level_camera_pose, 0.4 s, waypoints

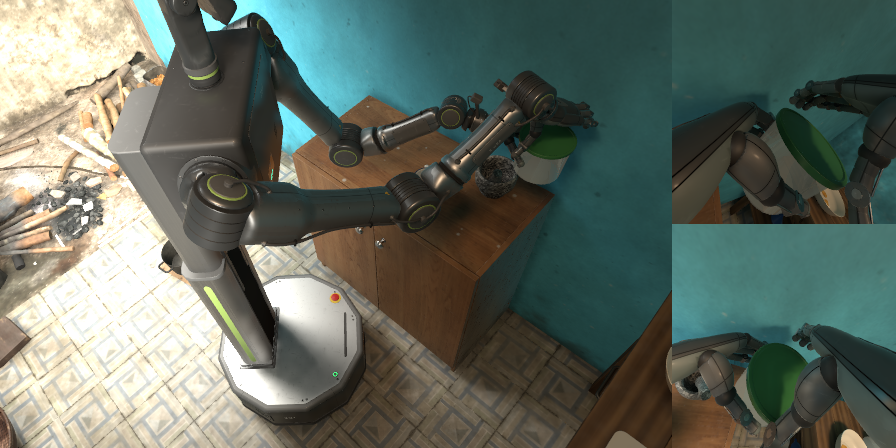R 430 869 866, 4 100 3, 87 -5 50, 114, tips 18 -38 129, 25 151 129, 5 151 129, -15 152 125, -36 147 101. L 432 915 875, 49 25 -84, -86 -1 -51, 112, tips 17 11 146, 25 -119 149, 5 -118 149, -15 -115 145, -33 -115 126. Camera 2018, -8 80 60, 99 10 0
R608717467504600503587495550114t500500500i500500500m500500500r500500500l500500500 L608729469549525416414499449112t500500500i500500500m500500500r500500500l500500500

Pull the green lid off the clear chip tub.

R608718466t500501503i500496504m500496504r500496504l501498503 L608729469549525417414499449097t499468503i499524503m500513500r501507501
